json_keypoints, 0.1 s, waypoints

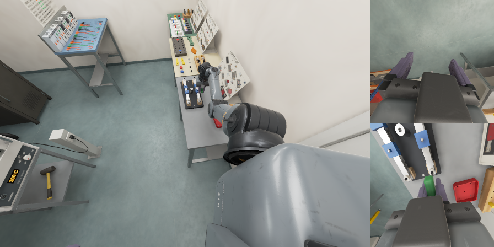R 207 -802 1014, 0 0 -100, -96 -29 0, 20. L 579 275 1051, 0 0 -100, 0 -100 0, 94. Base. Head -77 60. Camera 175 -65 1754, 11 -49 -87, -98 -22 0
{"right": {"points": [207.3, -802.2, 1133.7, 226.1, -796.6, 1013.7, 188.2, -807.9, 1013.8]}, "left": {"points": [579.0, 275.1, 1171.2, 579.0, 218.1, 1051.2, 579.0, 332.1, 1051.2]}, "base": [0.0, 0.0, 0.000], "head": [-1.350, 1.050]}

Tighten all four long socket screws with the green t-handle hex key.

{"right": {"points": [207.3, -802.3, 1130.5, 216.9, -799.6, 1010.5, 197.6, -805.4, 1010.5]}, "left": {"points": [579.0, 275.0, 1171.3, 579.0, 218.0, 1051.3, 579.1, 332.0, 1051.3]}, "base": [0.2, -0.5, 0.000], "head": [-1.349, 1.051]}
